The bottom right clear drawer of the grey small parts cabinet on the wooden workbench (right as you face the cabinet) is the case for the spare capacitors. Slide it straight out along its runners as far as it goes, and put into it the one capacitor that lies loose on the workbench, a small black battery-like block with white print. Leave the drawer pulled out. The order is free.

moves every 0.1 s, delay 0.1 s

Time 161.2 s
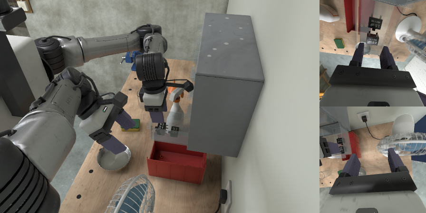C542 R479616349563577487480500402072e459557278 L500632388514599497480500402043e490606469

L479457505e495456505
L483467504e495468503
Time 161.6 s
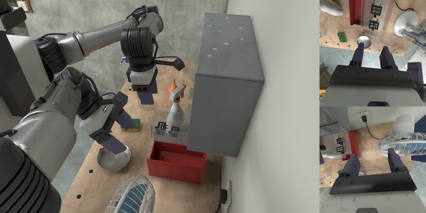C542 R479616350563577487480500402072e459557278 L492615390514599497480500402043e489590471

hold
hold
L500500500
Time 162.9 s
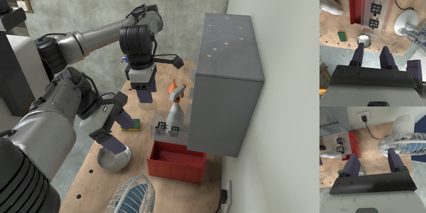C542 R479616349563577487480500402072e459557278 L492615390513599497480500402043e489589471

hold
hold
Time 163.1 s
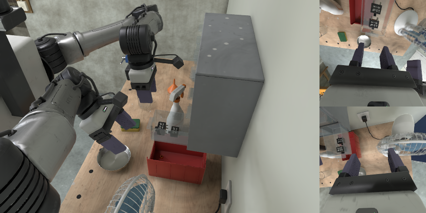C542 R479616349563577487480500402072e459557278 L492615390513599497480500402043e489589471

done
